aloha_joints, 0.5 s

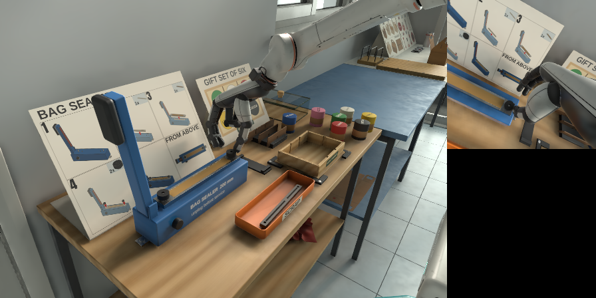R joints -1 23 100 15 31 -22, 713 87 801, -8 21 -97, 100 3 -8, 43, tips 20 36 176, 33 100 178, 9 100 178, -14 57 94, -30 56 84. Torso joints 346. Camera 230 710 1222, 55 -68 -49, -77 -63 2
[-0.016, 0.395, 1.739, 0.268, 0.533, -0.379, 0.31, 0.020, 0.036, 0.176, 0.033, 0.100, 0.178, 0.009, 0.100, 0.178, -0.014, 0.057, 0.094, -0.030, 0.056, 0.084, 0.346]

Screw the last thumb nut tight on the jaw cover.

[-0.061, 0.351, 1.803, 0.286, 0.491, -0.473, 0.35, 0.022, 0.031, 0.177, 0.033, 0.100, 0.178, 0.009, 0.100, 0.178, -0.014, 0.057, 0.094, -0.030, 0.056, 0.084, 0.346]
